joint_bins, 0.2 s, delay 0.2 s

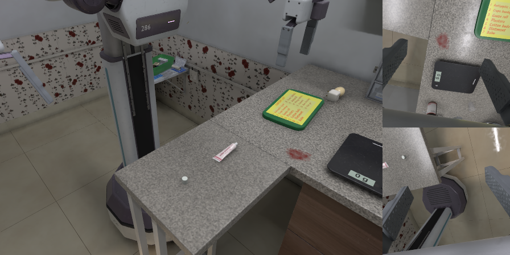R joints 0 116 2 93 -72 39 110, 406 -514 296, 23 26 -94, -7 -96 -28, 104. L joints 126 6 -122 74 -74 41 153, 570 79 287, 0 0 -100, 0 100 0, 104. Torso joints 682. Camera 866 -550 536, -59 55 -59, 68 73 0

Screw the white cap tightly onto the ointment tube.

160 108 94 132 132 126 99 255 128 128 128 128 128 128 128 255 128
